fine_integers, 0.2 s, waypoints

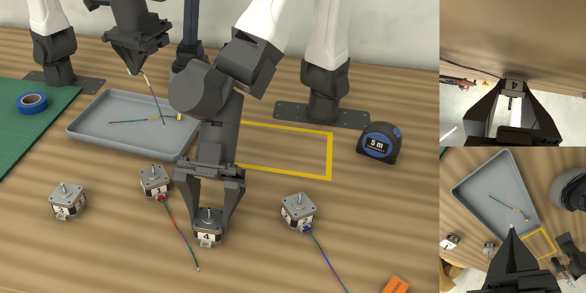R 165 -62 122, -1 16 -99, -91 40 7, 1. L 410 145 18, 74 1 -68, -2 100 0, 42. Camera 797 250 509, -75 -17 -64, -22 97 0
16469,-6177,12205,-16583,25607,2134,78,41012,14530,1774,-175,23119,97,4169

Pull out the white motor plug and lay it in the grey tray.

14732,-7198,9382,-17932,24765,1206,0,41012,14530,1774,-175,23119,97,3165
